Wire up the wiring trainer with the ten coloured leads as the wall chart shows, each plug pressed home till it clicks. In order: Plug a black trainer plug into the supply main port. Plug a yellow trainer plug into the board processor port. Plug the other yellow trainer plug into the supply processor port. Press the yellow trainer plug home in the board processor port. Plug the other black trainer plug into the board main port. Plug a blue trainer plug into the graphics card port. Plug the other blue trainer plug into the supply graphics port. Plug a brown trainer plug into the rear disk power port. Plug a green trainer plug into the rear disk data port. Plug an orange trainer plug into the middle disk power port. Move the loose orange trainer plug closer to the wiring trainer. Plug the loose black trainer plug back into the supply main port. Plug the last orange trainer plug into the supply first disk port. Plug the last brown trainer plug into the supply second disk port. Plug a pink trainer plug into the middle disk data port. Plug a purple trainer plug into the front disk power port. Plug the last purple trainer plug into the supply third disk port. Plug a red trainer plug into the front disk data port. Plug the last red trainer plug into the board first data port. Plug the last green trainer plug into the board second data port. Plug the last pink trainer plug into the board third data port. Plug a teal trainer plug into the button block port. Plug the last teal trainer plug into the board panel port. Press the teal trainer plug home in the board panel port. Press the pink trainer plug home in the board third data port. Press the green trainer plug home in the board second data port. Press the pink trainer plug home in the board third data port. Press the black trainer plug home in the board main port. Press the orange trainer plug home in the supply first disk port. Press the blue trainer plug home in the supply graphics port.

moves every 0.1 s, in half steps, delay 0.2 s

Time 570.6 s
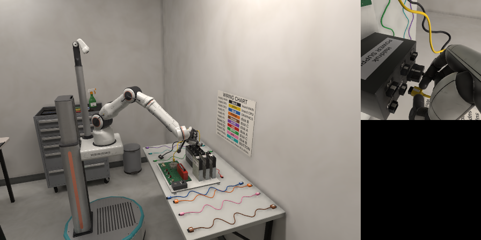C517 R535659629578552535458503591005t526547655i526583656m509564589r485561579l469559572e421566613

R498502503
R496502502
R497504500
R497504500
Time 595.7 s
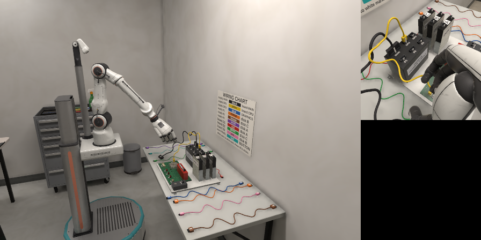C517 R482656646528584547561522424036t521527665i521606666m509562605r486557594l470556584e363529642

hold
hold
R500500497
hold
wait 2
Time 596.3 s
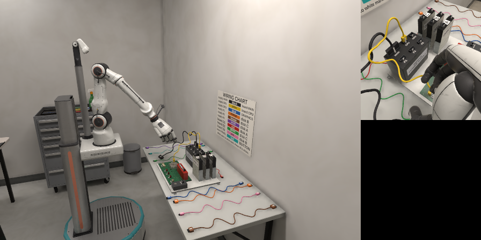C517 R482656645528584547561522424036t521527665i521606666m509562605r486557594l470556584e363529642

R500500503489484494500
R501500506480466489500
R501502508477458487500
R501502506478458485500
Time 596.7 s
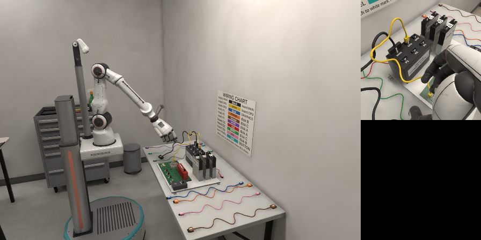C517 R482656645526586544568516428036t521527665i521606666m509562605r486557594l470556584e363529642

R499502507480456487500
R498504509482456488500
R497506510482456488500
R497506508483456489500
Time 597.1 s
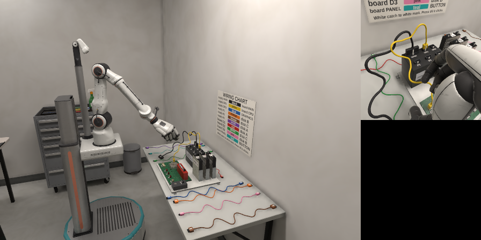C517 R482657647521590537588498453036t521527665i521606666m509562605r486557594l470556584e364529642

R497506508483454489500
R498508506485454490500
R495510506486452492500
R495510506488452493500
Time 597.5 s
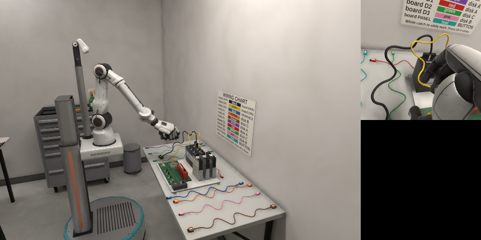C517 R482658648518593532598488482036t521527665i521606666m509562605r486557594l470556584e367530640

R495512506488452493500
R495514506488452493500
R493514505489452494500
R493514505491450495500
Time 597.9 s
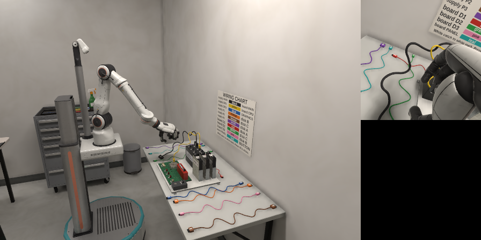C517 R480662650512596526595482525036t521527665i521606666m509562605r486557594l470556584e374531638

R493514505492452497500
R493514505492450497500
R492516504492450497500
R492516504491450498500
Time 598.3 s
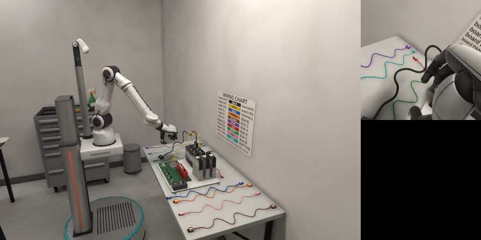C517 R478665651507597521579482559036t521527665i521606666m509562605r486557594l470556584e383534634

R492516504491452498500
R491516505491450498500
R491518505490450500500
R491518505492450501500
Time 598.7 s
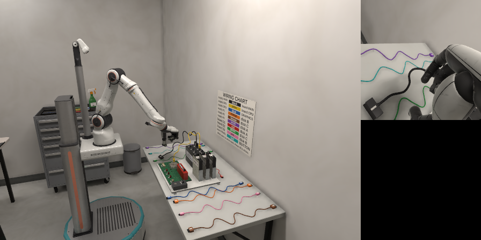C517 R476669651502599516551485585036t521527665i521606666m509562605r486557594l470555584e392537631

R489518504492452501500
R489520504490450503500
R488520506492452504500
R486520504492450504500
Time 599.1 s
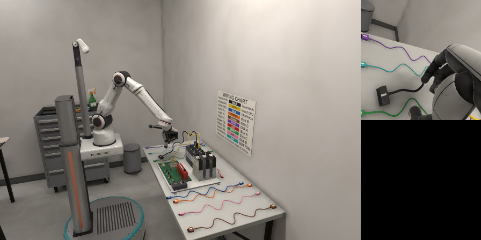C517 R474673652497600508515492599036t521527665i521606666m509562605r486557594l470555584e401542631

R485522503491452505500
R485524503489452507500
R482530503488450508500
R480532502490452510500
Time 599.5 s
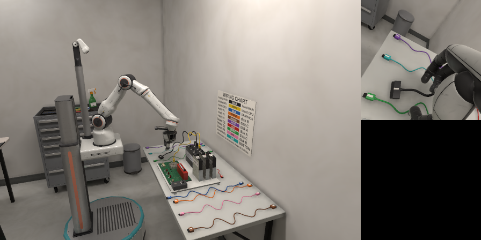C517 R471678652493600500478499598036t521527665i521606666m509562605r486557594l470555584e409548633

R478536503493462512500
R479536501496474512500
R484530500498486509500
R488522498499496504500
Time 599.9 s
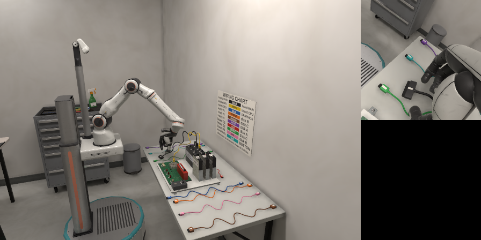C517 R466686652487599490448502586036t521527665i521606666m509562605r486557594l470555584e418555637

R494512498499500502500
R496508499
hold
hold
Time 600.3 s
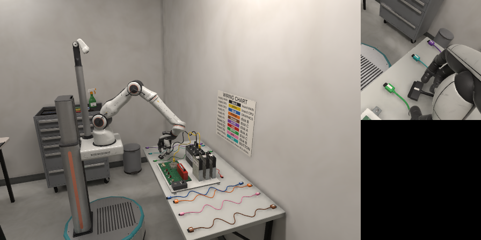C517 R464690651484598489445500584036t521527665i521606666m509562605r486557594l470555584e422559638

hold
hold
hold
R497498500
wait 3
R493502512500502500500
R489508524
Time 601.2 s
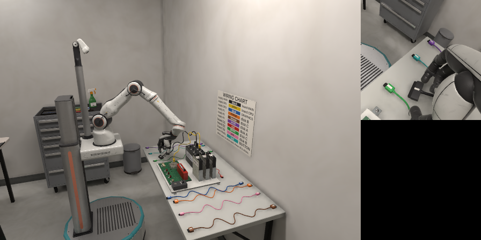C517 R464690652484598488445501584036t521527665i521606666m509562605r486557594l470555584e422559638

R488516528501504498500
R489522524
R490526513501502498500
R493524505
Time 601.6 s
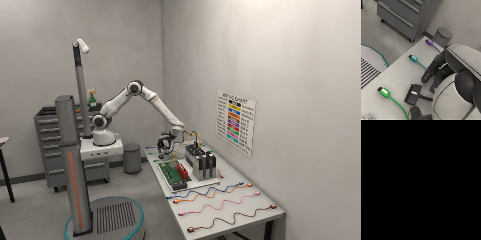C517 R463693656484598489447501585036t521527665i521606666m509562605r486557594l470555584e422559640

R494516501
R496510502
R497506500
R496504499
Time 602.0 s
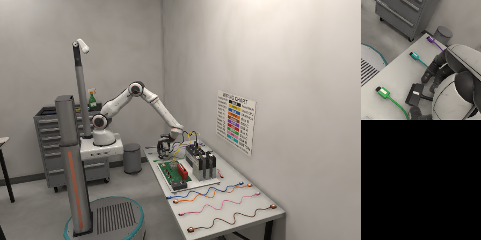C517 R462698658484598489447501585036t521527665i521606666m509562605r486557594l470555584e424560640

R497502498
R498500499
hold
hold
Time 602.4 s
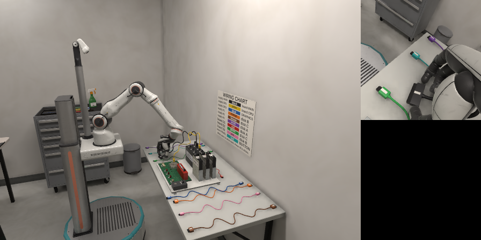C517 R461699658484598489447501585036t521527665i521606666m509562605r486557594l470555584e424561640

R496506499t501502496i501498495
R494514498t502505491i501496491
R497512498t502504491i501496491
Rt501504494i501496495
Rt500503501i501495499m500500499
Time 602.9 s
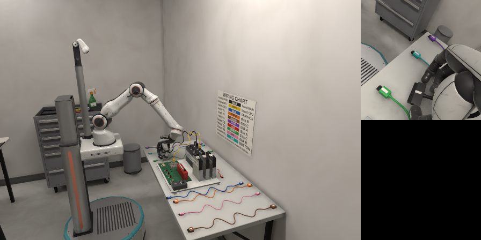C517 R461701657484598490447500585032t522530660i522603661m509562605r486557594l470555584e425562640

Rt501512499i502487496m500500496r499500496l500501497
Rt502521495i504480492m500499495l501500496
Rt502523492i503479491m500500495r500500496l501501496
Rt502523490i503479491m500500495r500500496l501501496
